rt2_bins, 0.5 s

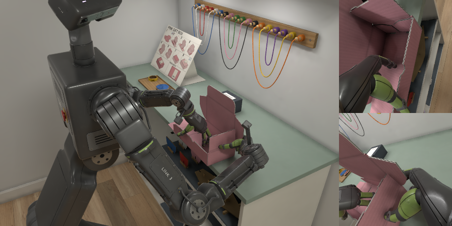R 503 -118 900, -25 85 -46, 97 20 -15, 75, tips 12 2 124, 24 92 125, 6 92 125, -10 40 64, -21 39 58. L 429 31 852, -7 32 -94, -75 60 26, 96, tips 15 17 120, 23 -98 127, 7 -107 125, -10 -40 66, -22 -39 60. Base. Camera -152 -862 1614, 40 76 -51, 88 -48 -2

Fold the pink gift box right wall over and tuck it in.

0 128 136 130 134 142 87 62 128 128 128 128 128 128 128 128 128 128 128 128 128 128 128 128 128 128 128 128 128 0 128 127 129 129 125 127 128 128 128 128 128 128 128 128 128 128 128 128
